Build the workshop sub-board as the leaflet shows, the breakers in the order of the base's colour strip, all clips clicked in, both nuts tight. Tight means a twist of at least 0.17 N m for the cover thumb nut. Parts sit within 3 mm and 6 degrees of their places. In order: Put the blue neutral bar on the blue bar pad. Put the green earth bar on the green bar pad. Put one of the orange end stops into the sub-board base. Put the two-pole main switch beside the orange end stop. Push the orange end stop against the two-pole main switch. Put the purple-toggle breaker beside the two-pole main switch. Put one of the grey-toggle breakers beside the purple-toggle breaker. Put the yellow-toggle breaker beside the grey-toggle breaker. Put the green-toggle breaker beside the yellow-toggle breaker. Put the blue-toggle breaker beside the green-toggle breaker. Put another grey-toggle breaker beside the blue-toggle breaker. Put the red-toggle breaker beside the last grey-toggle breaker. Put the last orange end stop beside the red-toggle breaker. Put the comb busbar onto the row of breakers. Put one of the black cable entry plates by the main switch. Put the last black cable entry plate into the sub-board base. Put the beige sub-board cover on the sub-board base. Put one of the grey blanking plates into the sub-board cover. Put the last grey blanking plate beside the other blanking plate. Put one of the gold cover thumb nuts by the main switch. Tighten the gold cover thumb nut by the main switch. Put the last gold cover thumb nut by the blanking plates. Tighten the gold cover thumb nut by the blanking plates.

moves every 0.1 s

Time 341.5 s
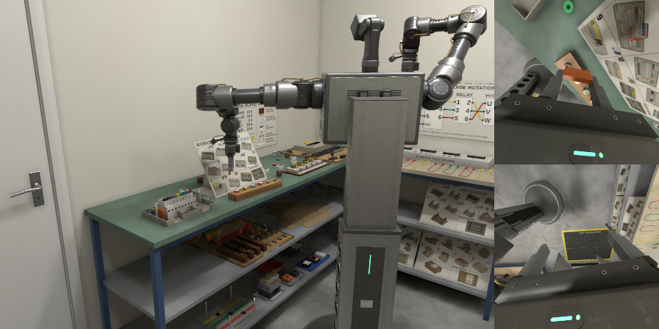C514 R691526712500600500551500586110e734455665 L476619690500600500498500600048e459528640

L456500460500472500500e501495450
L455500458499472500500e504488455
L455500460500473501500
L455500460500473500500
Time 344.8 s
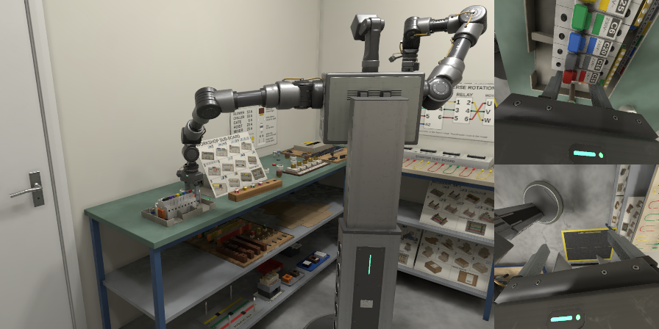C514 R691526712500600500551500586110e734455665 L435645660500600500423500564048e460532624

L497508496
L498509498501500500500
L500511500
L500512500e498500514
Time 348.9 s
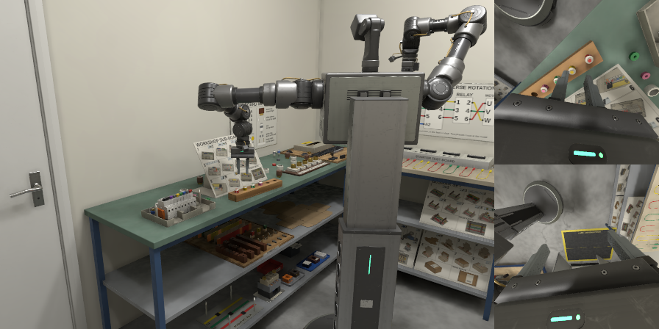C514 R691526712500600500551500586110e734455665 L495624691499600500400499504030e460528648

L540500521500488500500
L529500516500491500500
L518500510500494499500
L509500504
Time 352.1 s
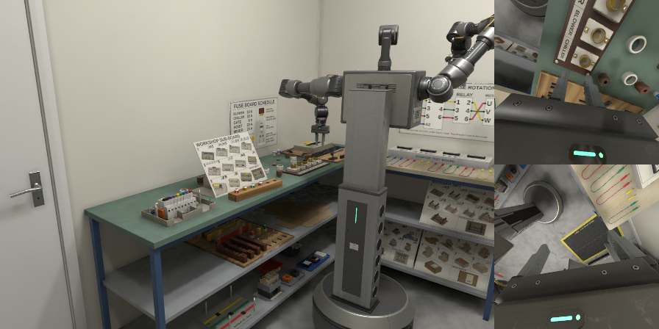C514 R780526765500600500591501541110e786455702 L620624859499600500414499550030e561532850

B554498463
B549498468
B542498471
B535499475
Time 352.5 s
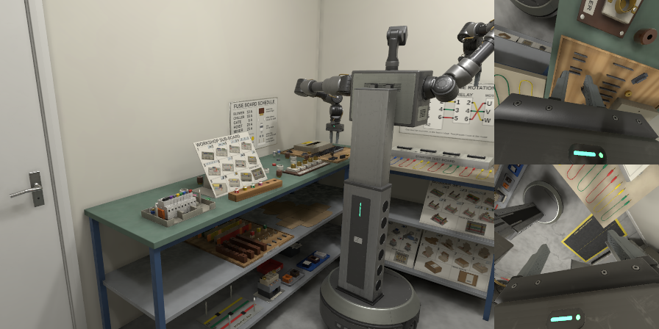C514 R797526768500600499595501533110e797455704 L646625877499600500419499558030e588532876

L498499498 B528499482
L497499498 B521499486
R497499499 B513499490
R497499499
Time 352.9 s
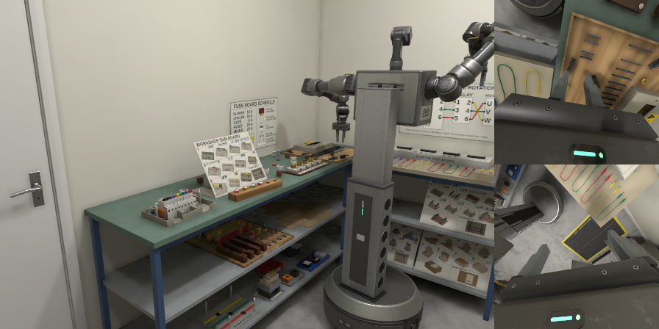C514 R803526770499600500596501529110e802455706 L656624883499600500421499561030e600532885

hold
hold
hold
hold
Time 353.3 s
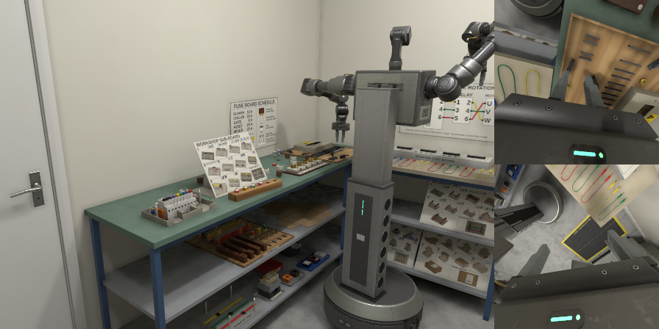C514 R802526769500600500596500530110e802455706 L655624883500600500421499561030e600532886

L501500500
hold
hold
hold
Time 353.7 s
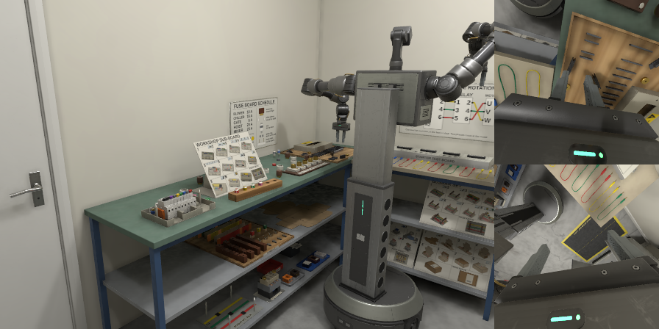C514 R803526769500600500596500529110e802455706 L656624883499600500421499561030e601532886

L501500507 B500500500
L503500517
L506500532500501500500
L507500543
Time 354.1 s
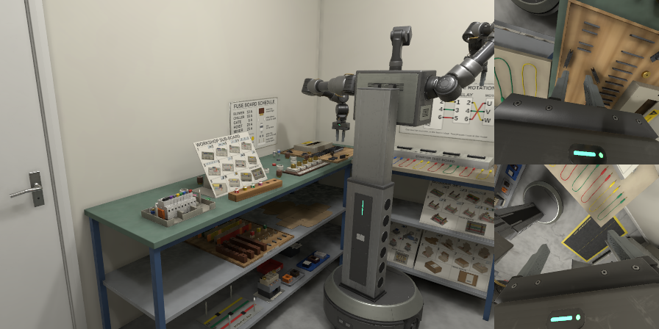C514 R803526769500600500596500529110e802455706 L657624891500600500421500562030e602532886

L508500551500501500500
L508500552500501500500
L509499552
L509499552501502500500
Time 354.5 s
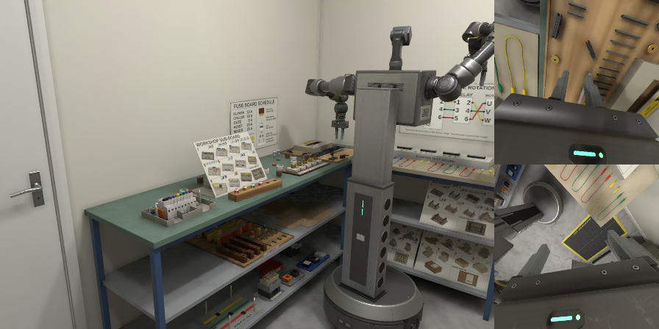C514 R802526769500600500596500529110e802455706 L660624912500600500422500563030e608533890

L509499552
L508500552500501500500
L508500548500501500500
L507500542e531499511
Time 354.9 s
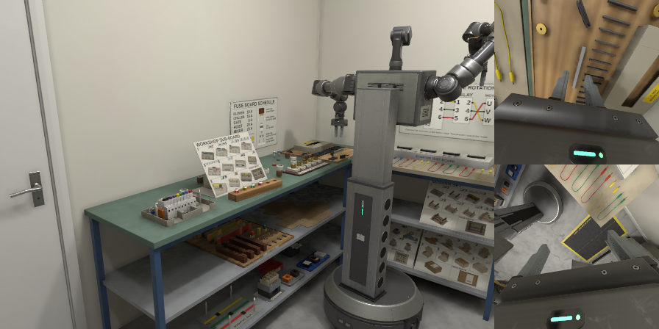C514 R803526769500600500596500529110e802455706 L664624931500600499423501564030e619534894

L505500530501501500500
L503499519
L501499508
hold
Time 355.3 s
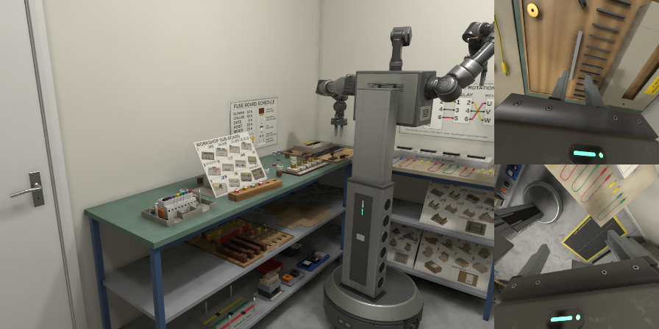C514 R803526769500600500596500529110e802455706 L665624938500600499424500565030e627534897

hold
hold
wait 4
L500500500
hold
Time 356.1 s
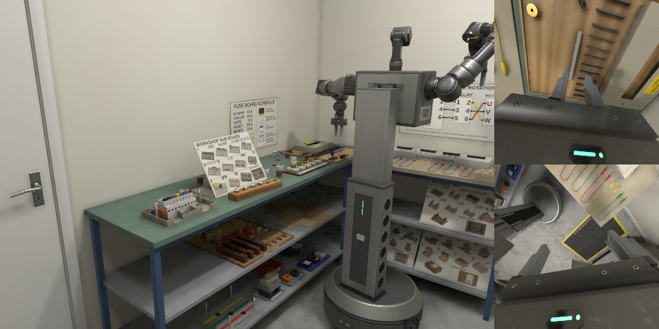C514 R803526769500600500596500529110e802455706 L665624938500600500424500565030e627534897

hold
hold
L500500500500506500500
L500500500500513500500
L500499500500524500500
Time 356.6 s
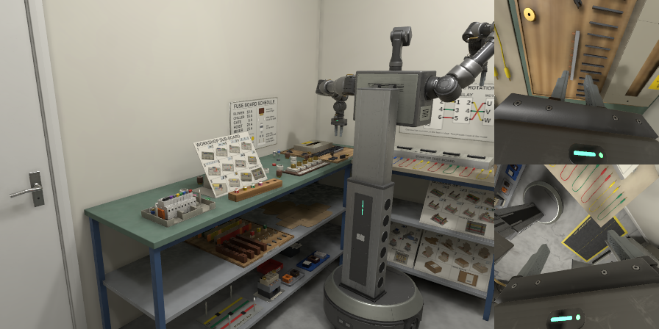C514 R803526769500600500596500529110e802455706 L665624938500600500431500573030e627534897

L501499499500533500500
L501500499500539500500
L500500499500540500500
L500500499500540500500
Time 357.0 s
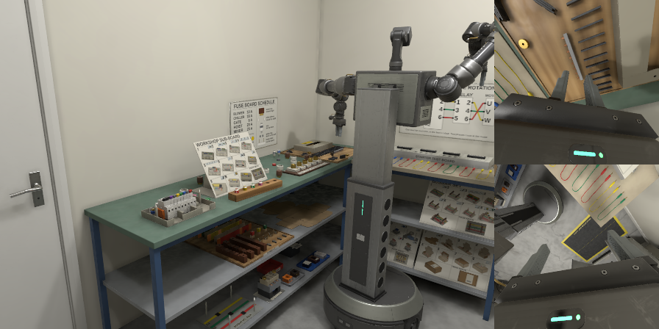C514 R803526769500600500596500529110e802455706 L665624938500600500476500597030e627533897

L500500499500540500500
L500500499500541500500
L501499499500541500500e501493500
L500499499500540500500
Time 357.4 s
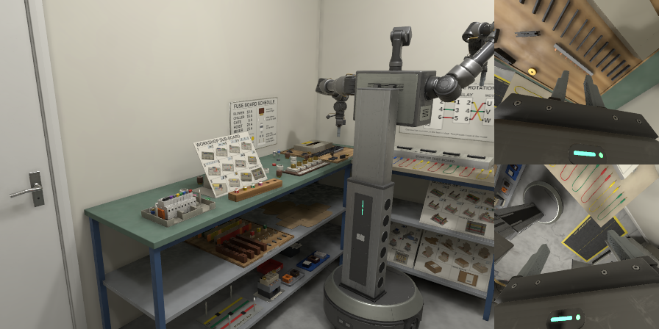C514 R802526769500600500596500529110e802455706 L665624937500600500531500595030e627532897

L501499500500540500500
L500500499500541500500
L501500499500540500500
L500500499500540500500
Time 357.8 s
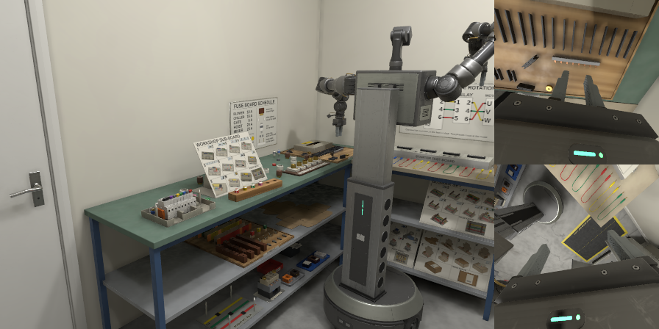C514 R803526769500600500596500529110e802455706 L665624937500600500576500565030e627530897

L500500499500540500500
L500500499500541500500
L500500499500541500500e502493502
L501500500500540500500
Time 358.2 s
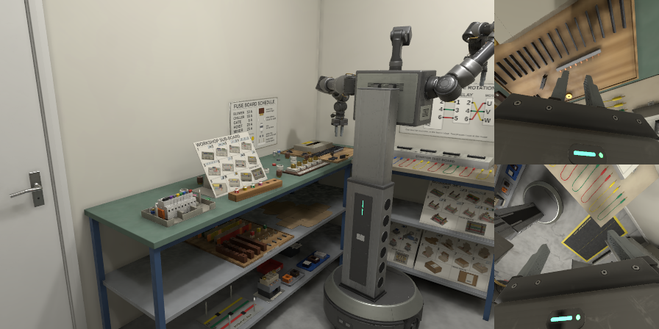C514 R803526769500600500596500529110e802455706 L665624937500600500599500515030e628529897

L501499500500540500500
L501500499500540500500
L500500499500540500500
L500500499500537500500
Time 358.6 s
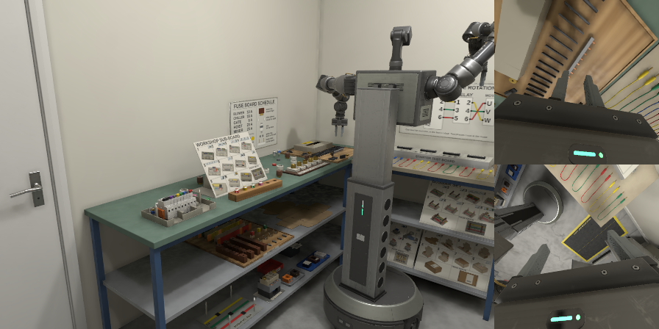C514 R803526769500600500596500529110e802455706 L666624937500600500592500462030e628527897

L501499499500532500500
L501499499500523500500
L500500500500515500500
hold
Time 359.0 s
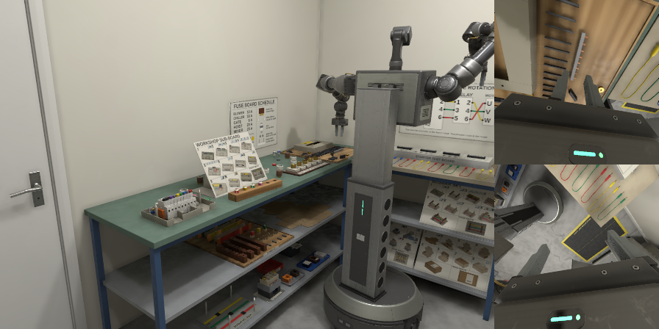C514 R803526769500600500596500529110e802455706 L666624936500600500577500436030e628526897

L500500500
L500500500500500500500
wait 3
L500506499
L499514499
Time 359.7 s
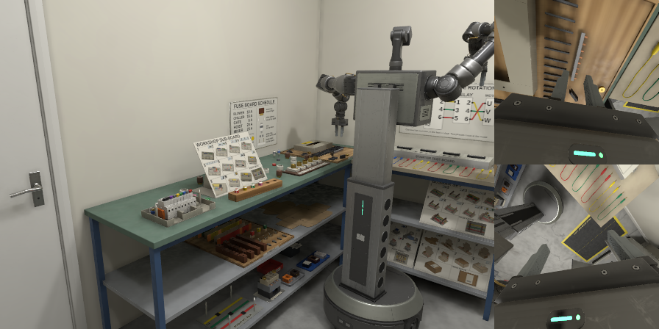C514 R803526769500600500596500529110e802455706 L666625937500600500577500436030e629526897

L499528499
L500537500
L500541499500501500500
L500536500
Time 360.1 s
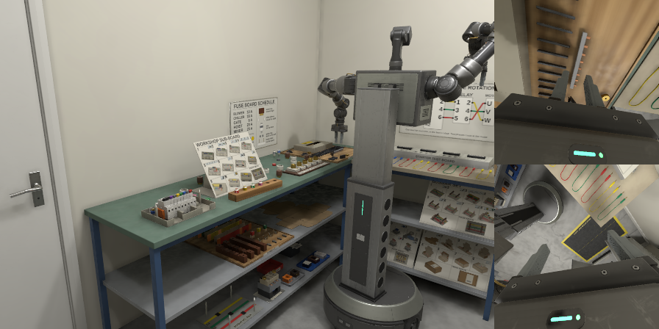C514 R803526769500600500596500529110e802455706 L666638936500600500577500436030e633533898

L500526500
L500516500
L500506500
L499502499
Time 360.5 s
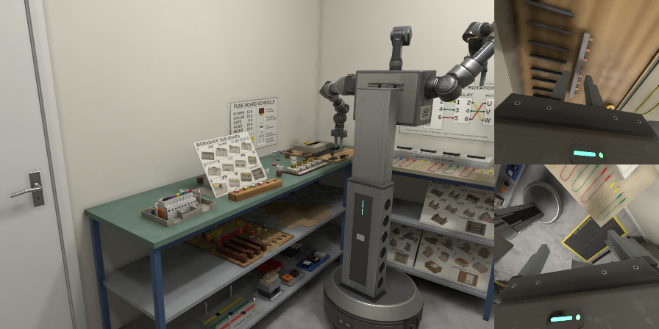C514 R803526769500600500596500529110e802455706 L665646936500600500576500435030e635538898

hold
hold
hold
L501505500
L500510500
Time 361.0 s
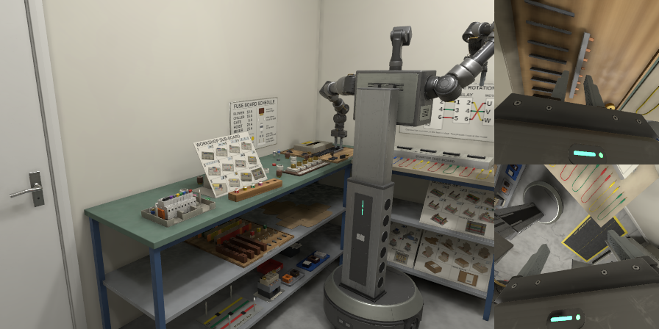C514 R803526769500600500596500529110e802455706 L665646936500600500576500435030e635538898

L500513499
L500511500
L500507500
hold
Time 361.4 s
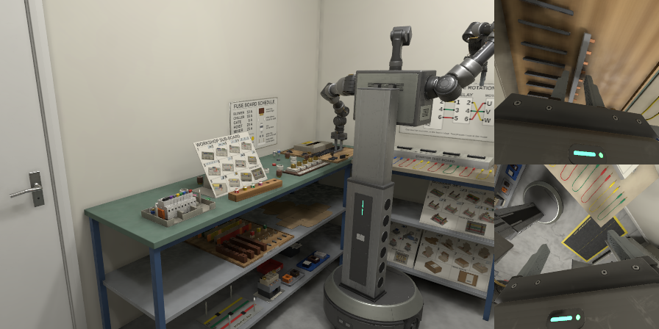C514 R803526769500600500596500529110e802455706 L666651936500600500576500435030e637541898

hold
L500500499500500500470
hold
L500500500
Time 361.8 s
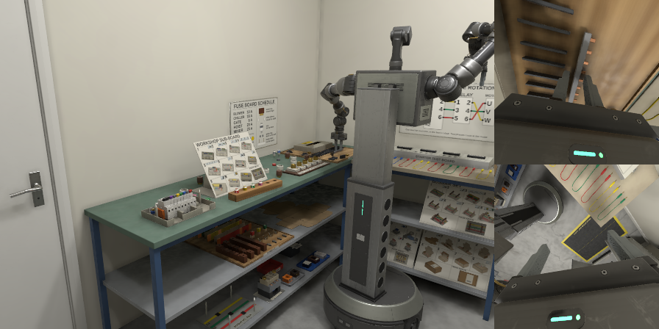C514 R803526769500600500596500529110e802455706 L665651936500600500576500435020e637541898

hold
hold
hold
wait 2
L501492500e499492501
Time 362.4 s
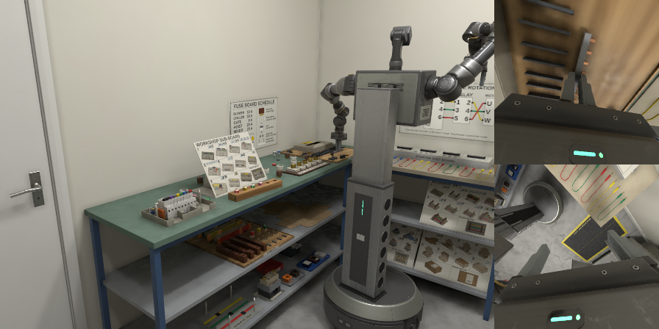C514 R803526769500600500596500529110e802455706 L665651936500600500576500435009e637541898

L501483500500499500500e495487501
L501469500e490478501
L500459499
L500449499
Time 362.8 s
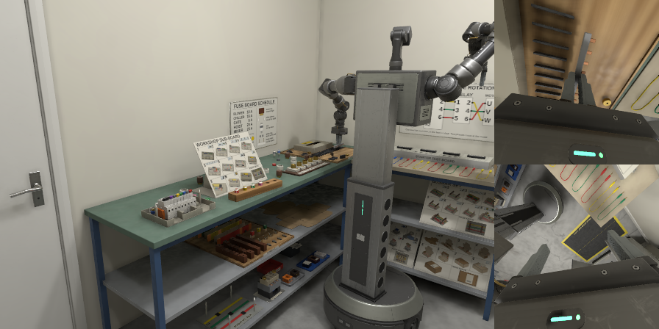C514 R803526769500600500596500529110e802455706 L666638936500600501577501436009e634534898

L499447497499501500500
L497455484499503500500
L494467469499506500500
L491483455500509500500
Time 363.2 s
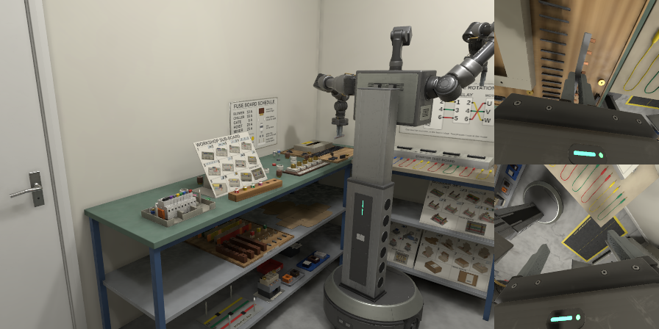C514 R803526769500600500596500529110e802455706 L665623931500600500574500433009e623525896

L490494448500510500500
L489500445499511500500
L489500444499511500500
L489500444499511500500
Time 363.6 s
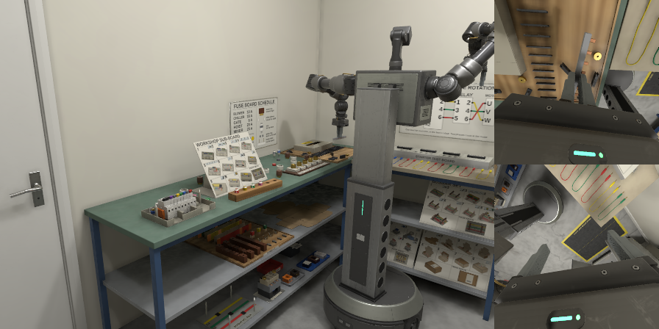C514 R802526769500600500596500529110e802455706 L660621907500600500562500422009e610525891

L490500445499511500500
L490500449499510500500
L491500456499509500500
L494500468499507500500
